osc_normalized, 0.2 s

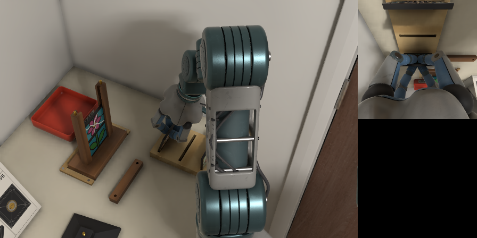R 533 -189 73, 26 8 -96, 44 88 19, 9, tips 0 -14 156, 14 0 156, 0 14 156, -14 0 156. Base. Camera -13 368 1064, 43 -46 -77, -72 -69 1

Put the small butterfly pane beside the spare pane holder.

[0.027, 0.008, -0.003, -0.062, 0.192, -0.001, 1.00, 0.000, -0.008, 0.008, 0.000, 0.000, 0.000, 0.000, 0.000, 0.000, 0.000, 0.000, 0.000, 0.000, 0.000, 0.000]
